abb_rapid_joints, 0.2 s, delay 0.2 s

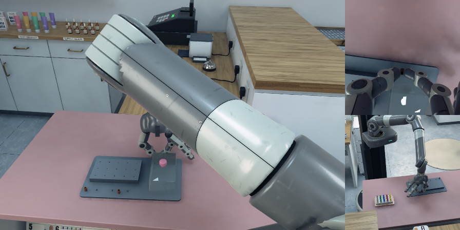R joints -41 68 -48 84 41 63 59, 674 113 41, 0 0 -100, -19 -98 0, 4, tips 0 -16 175, 30 114 166, 0 12 178, -30 114 165. Torso joints 827. Base. Camera -74 253 697, 81 -21 -55, -24 -97 1
MoveAbsJ [-40.9,68.3,-47.7,84.5,41.0,63.2,59.1], vmax, fine, tool0;
g_MoveTo 4.1;
Set_thumb [0.0,-15.7,175.4];
Set_index [30.3,114.4,165.8];
Set_middle [0.0,11.7,177.9];
Set_ring [-30.3,114.5,164.9];
Set_torso [827.3];
Set_base [0.0,0.0,0.0];

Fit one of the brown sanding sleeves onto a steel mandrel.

MoveAbsJ [-39.7,61.3,-49.4,89.9,36.4,64.9,48.6], vmax, fine, tool0;
g_MoveTo 0.0;
Set_thumb [0.0,-11.5,173.9];
Set_index [30.3,109.6,169.2];
Set_middle [0.0,4.1,175.2];
Set_ring [-30.3,101.9,172.8];
Set_torso [828.1];
